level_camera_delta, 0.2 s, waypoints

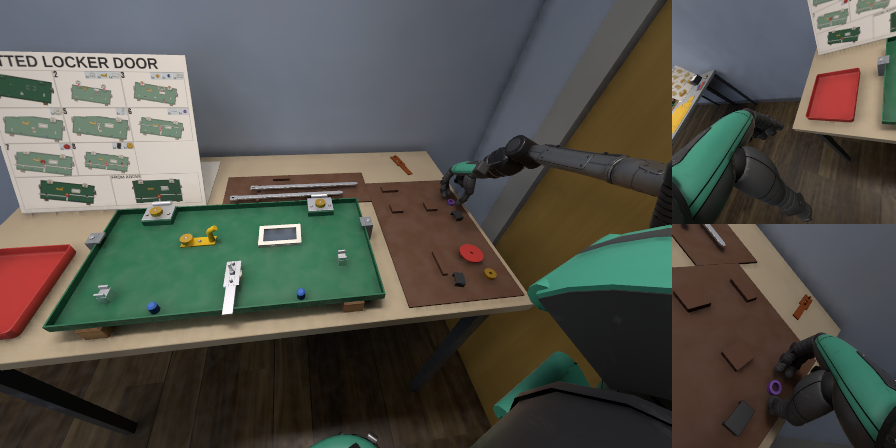R 357 475 608, 0 100 0, -47 0 88, 31, tips 15 24 124, 24 70 126, 6 70 125, -10 40 66, -21 39 60. L -523 240 27, 0 100 1, 76 1 -65, 96, tips 15 12 123, 21 -106 124, 4 -106 125, -13 -107 122, -28 -104 102. Base. Head -30 40. Camera 500, 3 70 71, 100 -5 0

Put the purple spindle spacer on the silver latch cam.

R500509500500500500500t500500500i500500500m500500500r500500500l500500500 L500500500 B500500500 E500500
